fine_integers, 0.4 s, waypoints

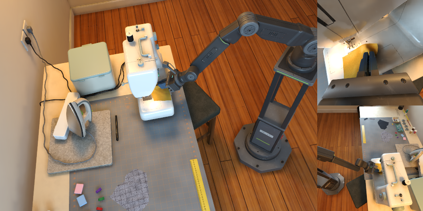R 519 422 841, 74 37 -56, 44 -90 0, 2. Camera -83 1125 2003, 38 -42 -82, -81 -58 -8
51907,42222,84126,-25287,-5846,-13475,189

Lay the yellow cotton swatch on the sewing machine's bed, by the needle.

51894,42145,84085,-25302,-5837,-13469,3589
